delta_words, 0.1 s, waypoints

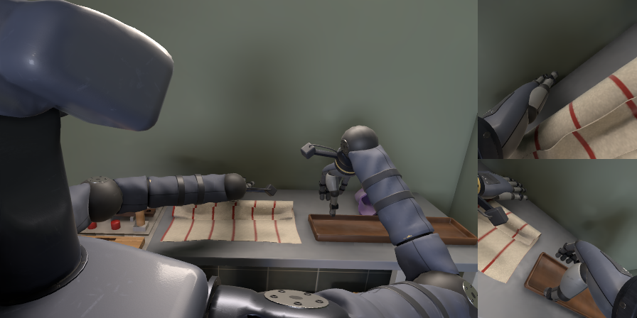R 243 366 712, 0 100 0, 3 0 100, 70, tips 15 5 124, 21 89 125, 4 89 125, -12 89 122, -27 92 108. L 10 464 877, 1 92 38, -3 38 -92, 30, tips 57 -104 74, 27 -144 97, 4 -153 102, -17 -145 97, -39 -120 89. Base. Camera 1320, 1 33 94, 100 -2 0

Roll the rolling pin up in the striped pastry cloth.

R left 1 down 1 near 1 tipaway 0 close 1t500500500i500500500m500500500r500500500l500500500 L down 20 near 40 tipaway 1 close 1t498500500i500500500m500500500r500500500l500497497 B500500500
